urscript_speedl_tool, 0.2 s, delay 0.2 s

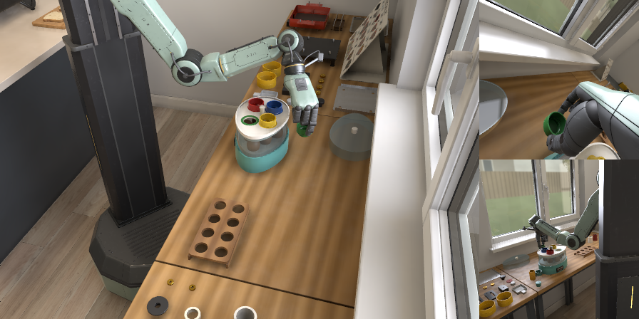R 195 811 1170, 0 100 0, 22 0 -97, 30, tips 19 23 148, 20 89 150, 8 54 76, -13 51 68. Base. Camera 957, -1 63 78, 100 1 0

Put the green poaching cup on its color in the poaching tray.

speedl(in_tool([-0.213, 0.009, -0.144, 0.00, 0.00, -0.11]), a=5)
rq_move(222)
set_thumb([0.000, 0.000, 0.000])
set_index([0.000, 0.000, 0.000])
set_middle([0.000, 0.000, 0.000])
set_ring([0.000, 0.000, 0.000])
set_base([0.000, 0.000, 0.00])
